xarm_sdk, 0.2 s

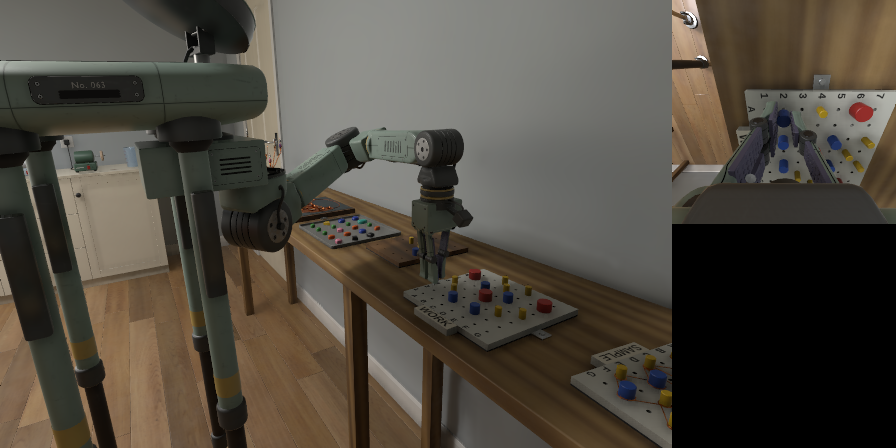R 524 -204 57, 0 0 -100, 100 -2 0, 16. Base. Camera 6 -788 383, 44 86 -28, 88 -46 -4
arm.set_servo_cartesian([524.0, -203.9, 57.3, -180.0, 0.0, 88.9])
arm.set_gripper_position(113)
base.move(0.0, 0.0, 0.0)

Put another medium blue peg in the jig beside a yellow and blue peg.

arm.set_servo_cartesian([524.1, -203.8, 51.6, -180.0, 0.0, 88.9])
arm.set_gripper_position(3)
base.move(-0.1, -0.1, 0.0)
